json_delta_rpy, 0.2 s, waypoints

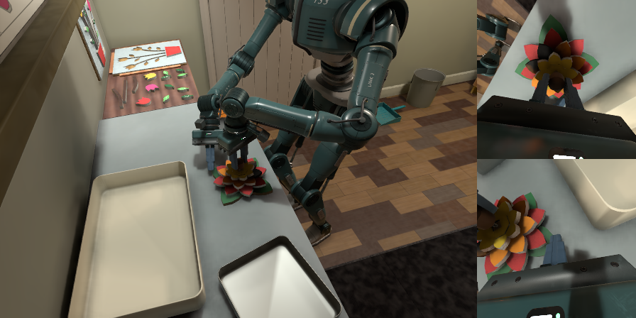R 550 140 27, 29 62 -72, 91 -42 0, 0. L 483 221 88, 0 0 -100, 95 32 0, 29. Base. Camera 736 822 702, -28 -68 -68, -90 43 -5

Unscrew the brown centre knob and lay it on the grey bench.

{"right": {"position": {"x": -0.7, "y": -1.1, "z": -4.9}, "rotation": {"roll": -0.6, "pitch": 0.4, "yaw": 0.0}}, "left": {"position": {"x": 5.3, "y": 11.7, "z": 18.0}, "rotation": {"roll": -0.1, "pitch": 0.5, "yaw": -2.5}, "grip": 0.24}, "base": {"forward": -0.1, "left": 0.0, "turn_left": 0.0}}
